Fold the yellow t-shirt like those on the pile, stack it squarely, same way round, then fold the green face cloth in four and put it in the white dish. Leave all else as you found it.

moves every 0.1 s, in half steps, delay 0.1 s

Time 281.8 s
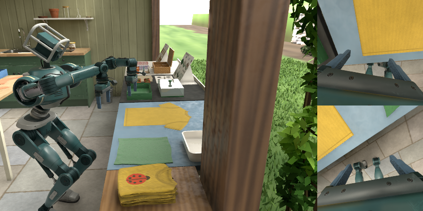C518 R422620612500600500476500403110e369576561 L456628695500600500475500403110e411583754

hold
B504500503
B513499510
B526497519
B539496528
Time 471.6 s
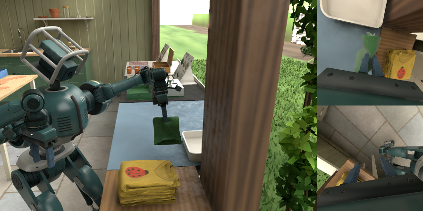C518 R407611438500600500413500550060e343586413 L510614533515596478500478402010e486578617

hold
hold
hold
hold
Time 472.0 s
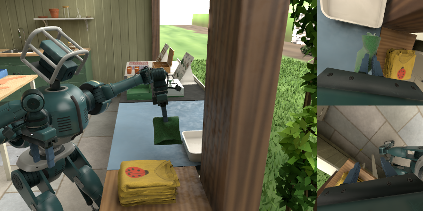C518 R407611438500600500413500550060e343586413 L510614533515596479499478402010e486577616

hold
hold
hold
hold
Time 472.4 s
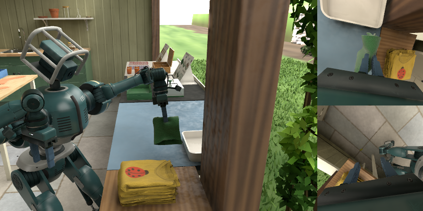C518 R407611438500600500413500550060e343586413 L510614533515596479499478402010e486577616

L519490502497500500500
L538480503494500501500
L545478504493498500500
L545480504493498500500e498494499
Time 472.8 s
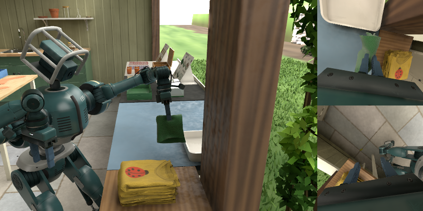C518 R407611438500600500413500550060e343586413 L516611534515596476499476403010e486578616

L546486505493500500500
L548488506493500500500
L551494506494498498500
L552496504496498499500
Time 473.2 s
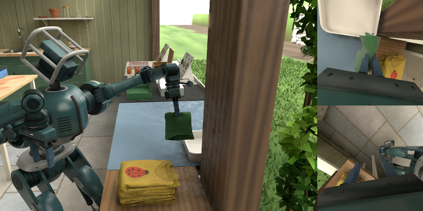C518 R407611438500600500413500550060e343586413 L527609535516594470500470405010e487578616

L555498504496498499500
L556498505493498500500
L557498508493498500500
L557500508496498499500
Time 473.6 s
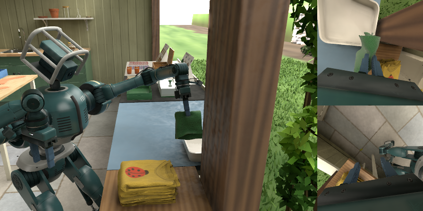C518 R407611438500600500413500550060e343586413 L538608536516593467501467406010e488579613

L554498505496498499500
L549498504494498498500
L546502505494498498500e505498484
L545506504494498498500
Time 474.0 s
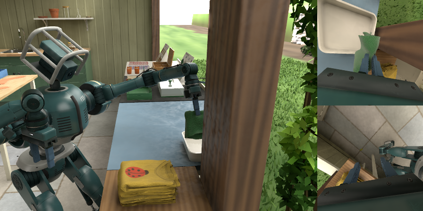C518 R407611438500600500413500550060e343586413 L549608537516592464502463407010e490580609

L543508502496500499500
L539512504496500499500
L533516502496500499500
L526516502496500499500
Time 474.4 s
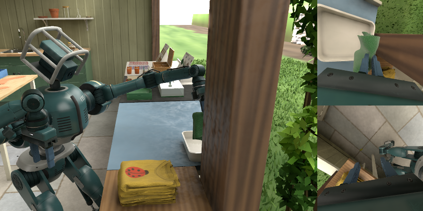C518 R407611438500600500413500550060e343586413 L558611538517591461502461408010e491580604

L517520500496500499500
L512524501496500499500
L509528502496500499500
L507532500496500499500
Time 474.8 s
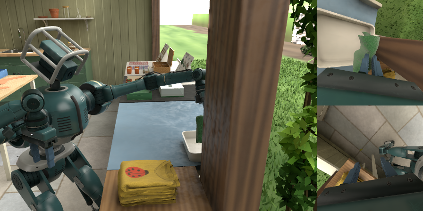C518 R407611438500600500413500550060e343586413 L562615539517590459501458409010e492583603

L503536500
L503536500497500500500
L503522500497500500500
L500508500
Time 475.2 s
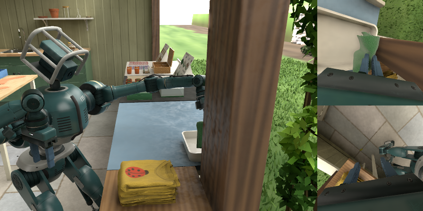C518 R407611438500600500413500550060e343586413 L563623539517589457501456410010e493587604

hold
hold
hold
hold
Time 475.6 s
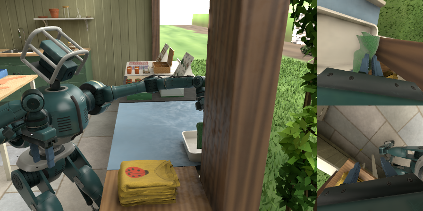C518 R407611438500600500413500550060e343586413 L562623539517589457501456410010e493587605

hold
hold
hold
hold
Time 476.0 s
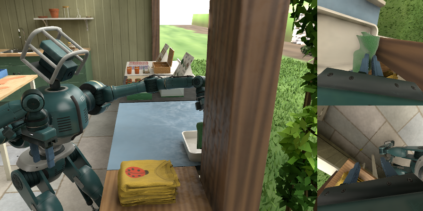C518 R407611438500600500413500550060e343586413 L562623539517589457501456410010e493587605

hold
hold
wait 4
L499510504497500500500
L501520508
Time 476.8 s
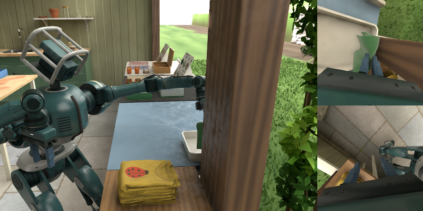C518 R407611438500600500413500550060e343586413 L562623539517589457501456410010e493588605

L500524513496500499500
L499522514
L497520520497500500500e497504520
L498522523497500500500
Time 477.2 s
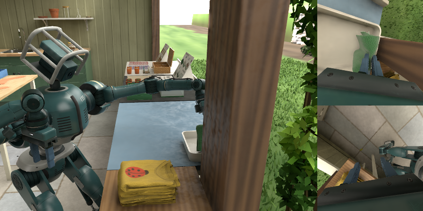C518 R407611438500600500413500550060e343586413 L562628541517588455500454411010e492590609

L500522527496500499500
L498524529
L498524529497502500500
L497526530
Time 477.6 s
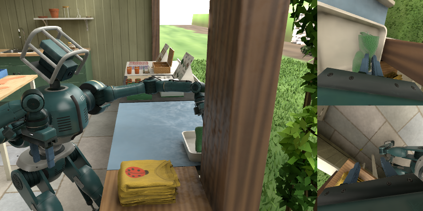C518 R407611438500600500413500550060e343586413 L562633547517587454500453412010e490592614

L498526529
L498524526
L498516516
hold
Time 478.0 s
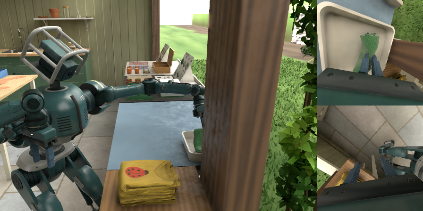C518 R407611438500600500413500550060e343586413 L561639553517587453500452412010e488595619

hold
hold
hold
L500514510
L498528519
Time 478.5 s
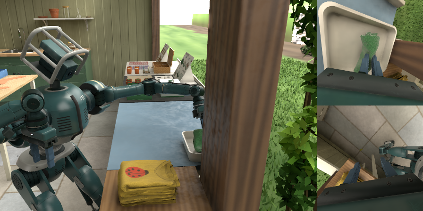C518 R407611438500600500413500550060e343586413 L561640554517587453500453412010e488595619

L498532523
L499530522
L498530519
L500528517
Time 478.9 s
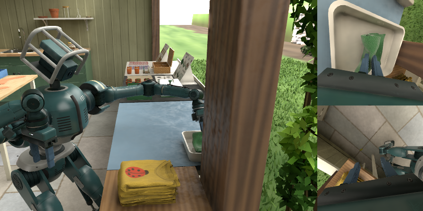C518 R407611438500600500413500550060e343586413 L561647559517587453500452412010e487598623

L499526514
L499526512
L500516507
hold
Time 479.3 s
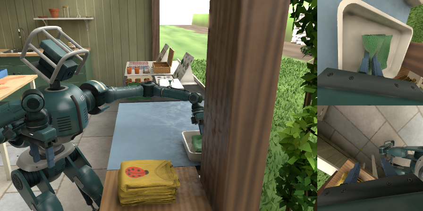C518 R407611438500600500413500550060e343586413 L561652562517587453500452412010e486600624

L500500500
hold
L500500500
L498500509502498501500
L498500519504498501500
L500500517507500500500
L500500510507500500510
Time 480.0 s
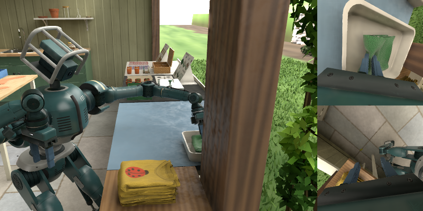C518 R407611438500600500413500550060e343586413 L560652564517588455501454411010e486600625

L499498502504498501507
L500496500502500501506
L501496498503500500500
L500494497503500500512
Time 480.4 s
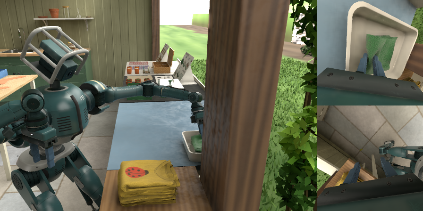C518 R407611438500600500413500550060e343586413 L560651565516589458501457410019e486599624

L498494499504498501500
Re500502500 L500492500504498501507e504486495
L500488503506500499500
L500482507506500499500
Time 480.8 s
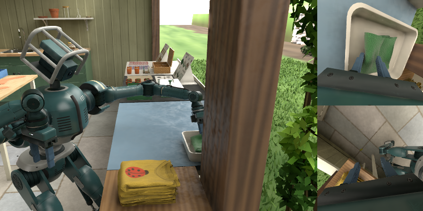C518 R407611438500600500413500550060e343586413 L560650565517591461502460408038e486597624

L498478513504500501500
L498474516504500501512
L497468518504498501500
L495464516504498501500
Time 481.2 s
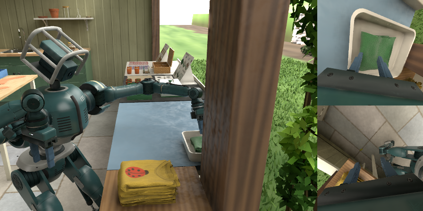C518 R407611438500600500413500550060e343586413 L560644567517592464502464407050e486595624

L494462515507500500500
L492460514507500500520
L490456513507498500500
L489456512507498500500
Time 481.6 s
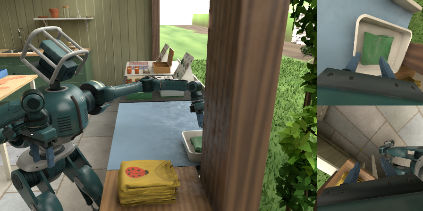C518 R407611438500600500413500550060e343586413 L559637570517593468502467406059e485593625

L487452510507500500500
L484450508507500500500
L482450507507498500500
L481452506506498502500
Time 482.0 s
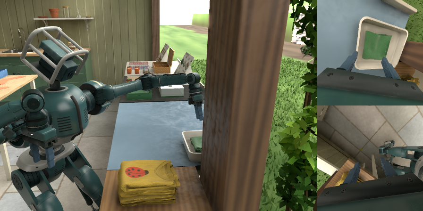C518 R407611438500600500413500550060e343586413 L555625573517595474504473404070e484588626

L488470503504500501500
hold
L500500500
hold
